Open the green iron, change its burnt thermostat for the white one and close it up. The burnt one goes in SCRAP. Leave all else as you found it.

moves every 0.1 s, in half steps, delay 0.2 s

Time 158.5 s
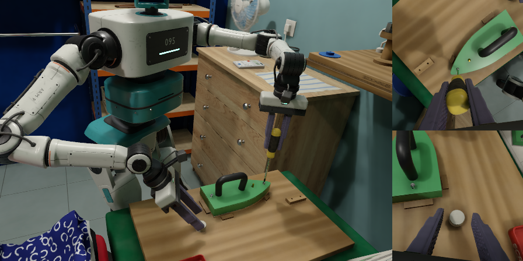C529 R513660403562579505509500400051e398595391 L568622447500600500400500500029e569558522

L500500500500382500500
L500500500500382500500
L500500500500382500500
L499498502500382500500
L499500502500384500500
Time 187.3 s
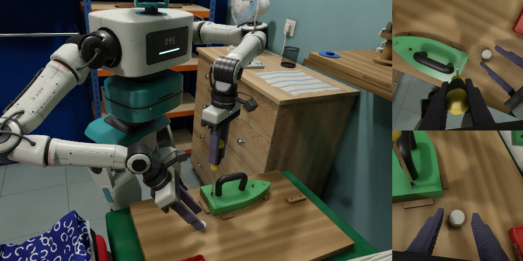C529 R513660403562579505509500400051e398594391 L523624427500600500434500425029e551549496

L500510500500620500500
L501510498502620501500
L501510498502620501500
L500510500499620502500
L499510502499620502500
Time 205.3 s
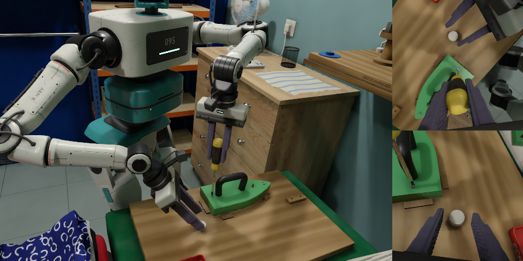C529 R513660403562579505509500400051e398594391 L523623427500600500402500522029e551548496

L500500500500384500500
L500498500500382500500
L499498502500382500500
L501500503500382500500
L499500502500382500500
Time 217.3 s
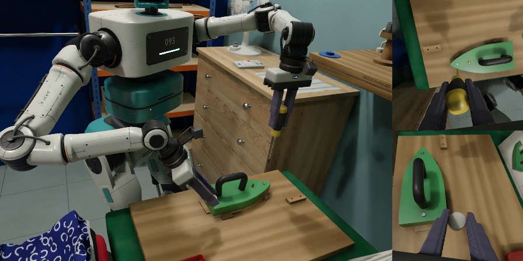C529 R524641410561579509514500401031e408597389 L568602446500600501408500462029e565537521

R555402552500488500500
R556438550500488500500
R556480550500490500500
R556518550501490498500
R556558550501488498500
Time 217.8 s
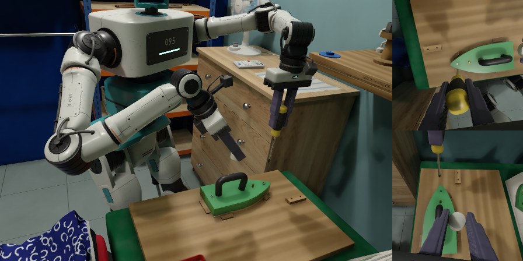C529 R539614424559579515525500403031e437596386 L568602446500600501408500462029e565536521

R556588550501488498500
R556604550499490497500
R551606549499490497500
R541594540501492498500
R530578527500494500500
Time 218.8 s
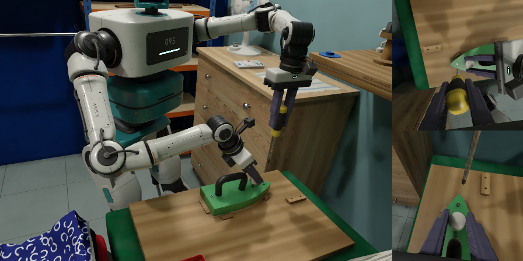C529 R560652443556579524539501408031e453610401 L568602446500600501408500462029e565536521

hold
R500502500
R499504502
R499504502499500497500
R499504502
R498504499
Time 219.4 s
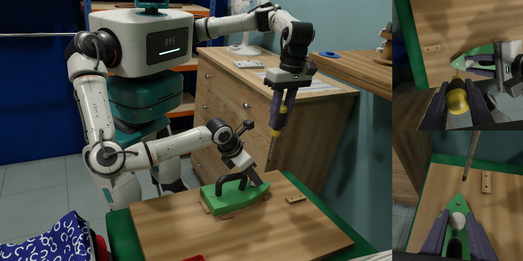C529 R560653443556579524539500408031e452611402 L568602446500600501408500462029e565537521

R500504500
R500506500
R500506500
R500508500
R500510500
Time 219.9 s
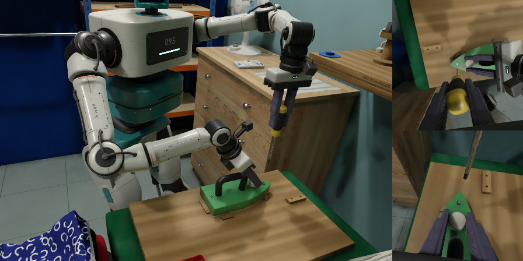C529 R560654443557578524539500408031e451612402 L568602446500600501408500462029e565537521

R500512500
R500510500
R500506500
hold
hold
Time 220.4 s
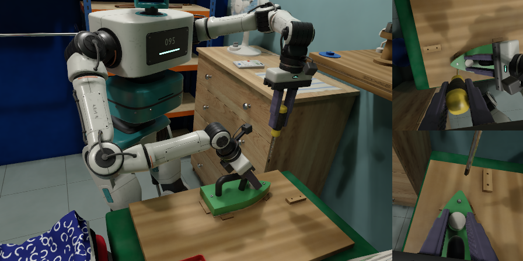C529 R560656443558578524539500408031e451612402 L568602446500600501408500462029e565536521

R498508499
R498512499
R498518499
R498524499
R498528499 L503500499
R498530499
hold
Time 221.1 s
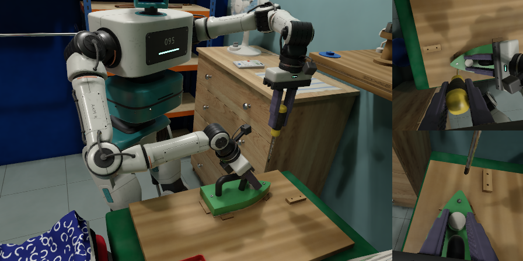C529 R560656443558578524539499408031e450613403 L568602446500600501408500462029e565536521

hold
R497526501
R497520501
R497512501
R497504501
R497498501
R499494502
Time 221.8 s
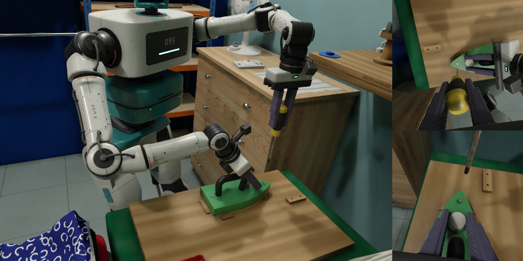C529 R560656443558577524539499408031e450613402 L568602446500600501408500462029e565537521

hold
R500494500
hold
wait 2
R500498500
R500502500500500500520
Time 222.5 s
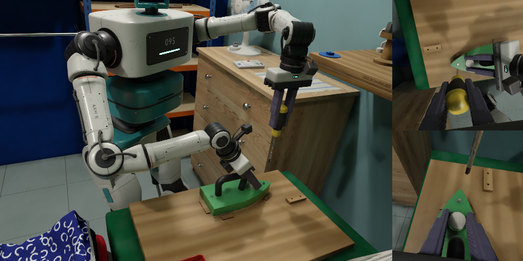C529 R560656443557579524539500408031e451612402 L568602446500600501408500462029e565536521

hold
hold
hold
hold
hold
hold
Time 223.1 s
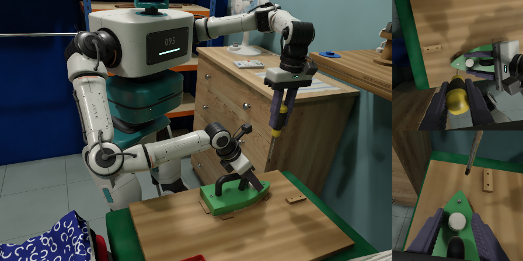C529 R560656443557578524539500408051e451612402 L568602446500600501408500462029e565536521

hold
R495484497
R490464494 L500498500
R481442485502498497500 L500490500
R470428473505496492509 L497482498497498501500
R458422454511492486500 L483480482493496507500
R451422440516488479500 L464486463488494516500
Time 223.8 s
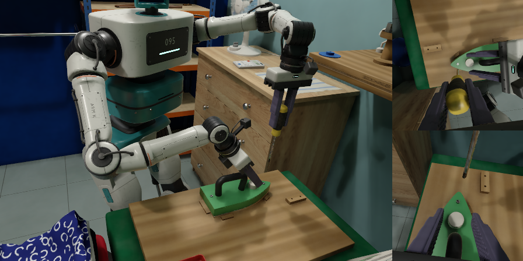C529 R557649442558578524539500408051e449610399 L568602446500600501408500462029e565536521

R447422431517488473500 L439502435479490529500e500518486
R444420428518488471500 L420514413471486541500
R444420428517486473500 L409518404468486546500
R445420427517488473500 L407518400467486548500
R443420426518488471500 L407516400468486551500
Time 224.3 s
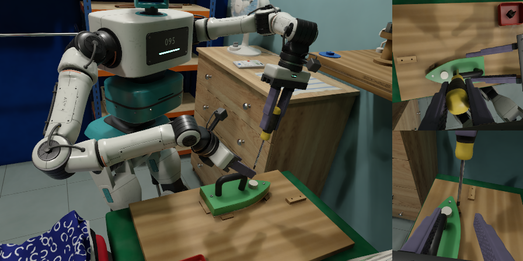C529 R544627426569561540548503412060e424601388 L556600433480597485414475456029e565540518

R441418425518488471500 L409514401469486552500
R443418426518490471500 L414512405473486549500
R445420427517490470500e471504512 L422510414475488546500
R449430434514490474500e486510510 L444508438481492533500
R460444448513492480500e496508507 L471504467491496518500
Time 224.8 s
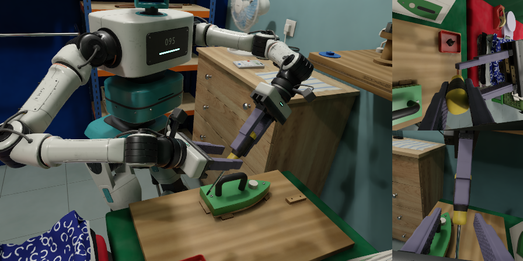C529 R528605405576534555558503418060e405593388 L531604406444570456442429460029e563560511

R476468471508496488500 L489500488496498507500
R490490489
L500500500
R501500498
hold
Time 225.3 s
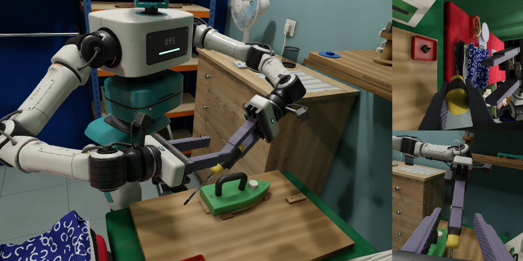C529 R519592394577517561562500422060e402594389 L523605398436556448456417465029e561569508

hold
R501506503
R504512505500498500500
R510524511
R518534516 L500500500499500502500
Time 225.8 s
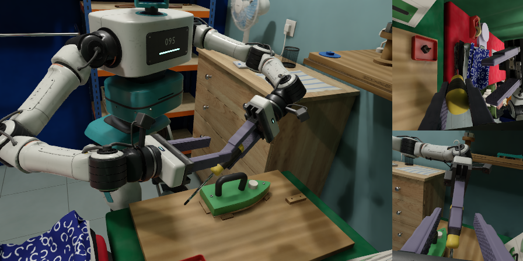C529 R519593394577517561562500422060e403595389 L523605398436556448456417465029e560569508

R521542518
R523542517499500502460
R517532514499500502460 L500500500
R511520509500502500460
R505510503500502500460
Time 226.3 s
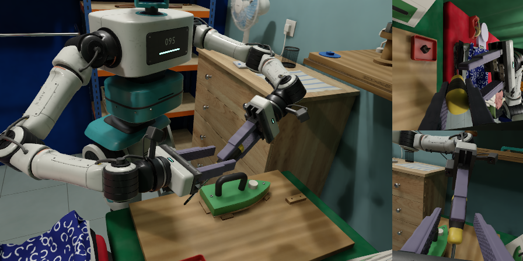C529 R524602398576517562563500422060e406600391 L523605398435556448457417465029e560569508

R502502501500500500466
hold
hold
hold
hold
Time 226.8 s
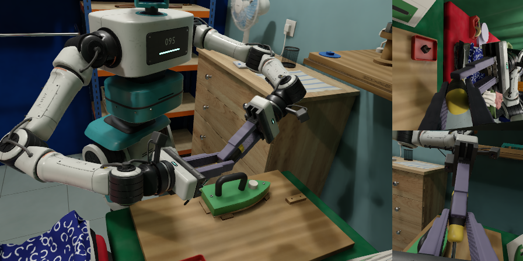C529 R525604399577517562562500422031e407601392 L523606398435556448456417465029e560569508

L498498499500500500523
hold
hold
hold
L502502501
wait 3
L511490509
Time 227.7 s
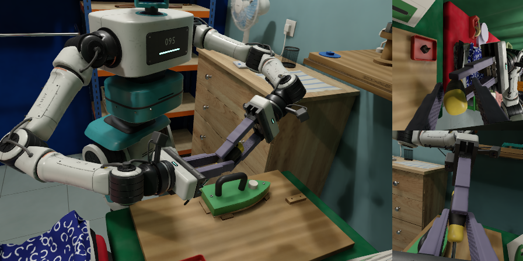C529 R525605399577518562563500422031e407601392 L523605398435556448456417465052e560569508

L525478521
L546462536
R500502500 L558450547
R507510497498500503500 L563446550
R516526494496502507500 L558450547500502500540
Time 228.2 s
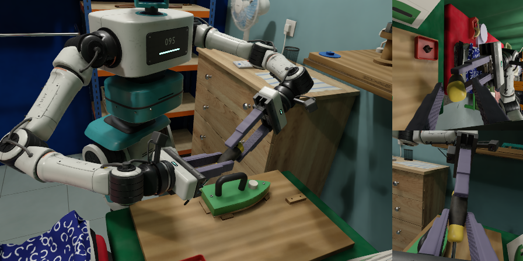C529 R525605399577517562563500422031e407601392 L531599403436556448456417465052e563567512

R536554485490506512500 L542464534500502500540
R554584478487510520500 L523480520500500500540
R565600473484512525500 L507492507502500501540
R567606469480514528500 L502498501502500501540
R567606469480514528500 L500500500500500500540
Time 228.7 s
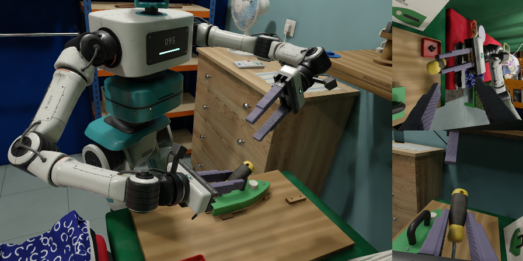C529 R535619396576531557559502419031e414602391 L542589412436556447456417465075e568562520

R565606468480514528500 L500500500500500500536
R563602469481514526500
R557596470482514524500
R540582478486512517500
R522564488492508509500
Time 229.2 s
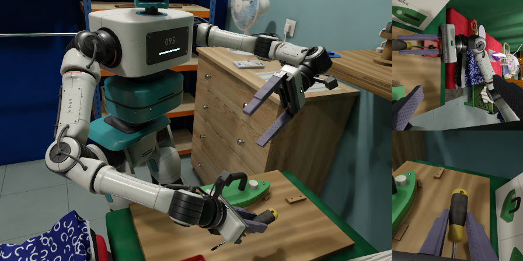C529 R552647388571558541549501413031e434603390 L542589412435556448457417465128e568562520

R509538494
R501518498499500502500
hold
hold
hold
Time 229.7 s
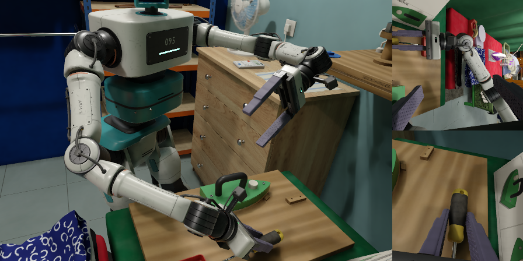C529 R557660386568564535546499411031e443605393 L542589412435556448457417465128e568562520

hold
R500504500
R500510500502502501500
R500518500
R498522499
R499520502
R500514500500500500521
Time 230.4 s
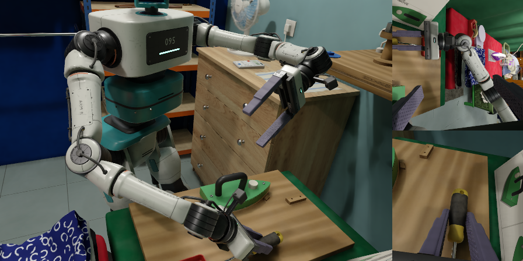C529 R557662386568564535545500411031e444605394 L542589412435556448457417465128e568562520

R500508500
R500502500
hold
hold
hold
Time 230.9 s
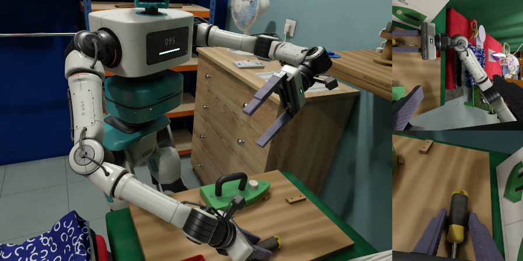C529 R557665386568564535545500411051e445606395 L542589412435556448457417465128e568562520

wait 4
R495482497
R488460497
R480438502
R474422512500500500540
R468410525500500500540
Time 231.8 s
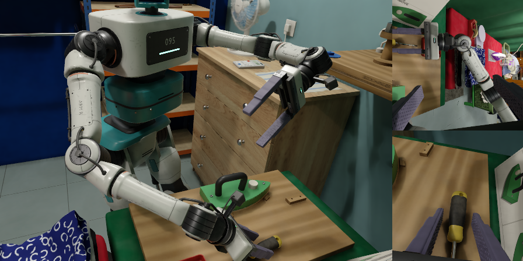C529 R555661385568564535545500411052e442605393 L542589412435556448457417465128e568562520

R465408537501498498540
R469422537501498498540
R477442528502498501540
R489470514502498501530
R498490503
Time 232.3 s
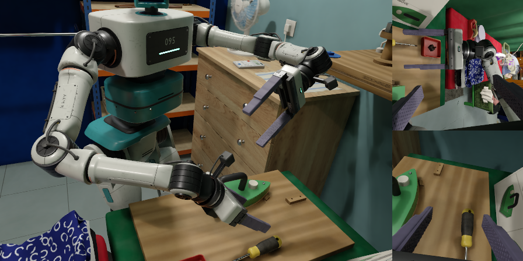C529 R547638392569564534545499411098e428598386 L542589412435556448457417465128e568562520

hold
R500498500
hold
hold
hold
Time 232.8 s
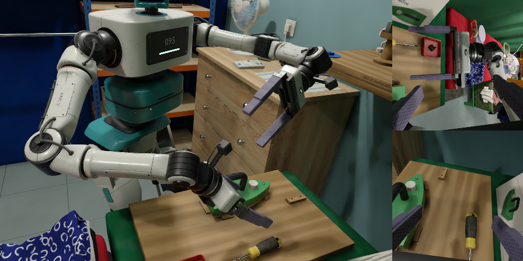C529 R545634394568564535546500411128e426596385 L542589412435556448457417465128e568562520

hold
hold
hold
hold
hold
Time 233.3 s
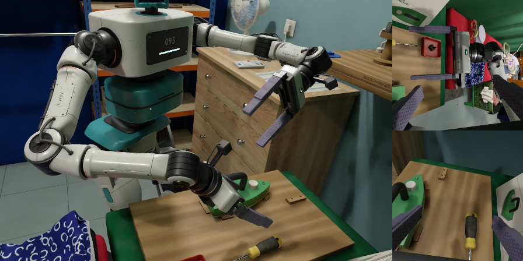C529 R545634394568564535546500411128e426596385 L542589412435556448457417465128e568562520

hold
hold
hold
hold
hold
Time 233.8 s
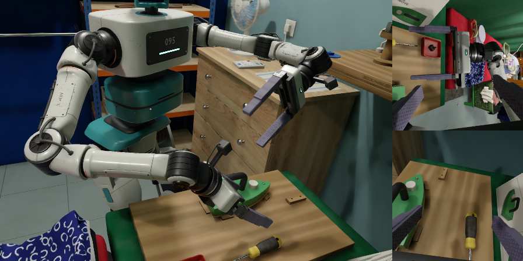C529 R545634394568564535546500411128e426596385 L542589412435556448457417465128e568562520

done
